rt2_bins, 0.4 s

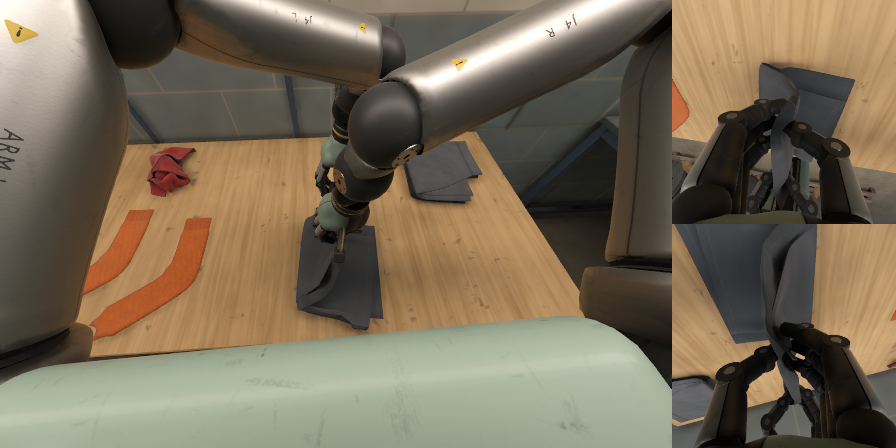R 385 -27 190, 22 14 -96, 11 98 17, 4, tips 0 -8 142, 23 4 144, 0 14 147, -23 8 145. L 504 -34 191, -8 19 -98, -11 -98 -18, 2, tips 0 5 142, 23 -4 144, 0 -14 147, -23 -6 145. Base. Head -5 57. Camera 125 -7 620, 54 -5 -84, -9 -100 0

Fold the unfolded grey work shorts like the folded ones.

0 128 130 128 128 128 128 255 128 128 128 128 128 128 128 128 128 128 128 128 128 131 128 128 128 128 254 128 128 128 128 128 128 128 128 128 128 128 128 128 127 128 128 128
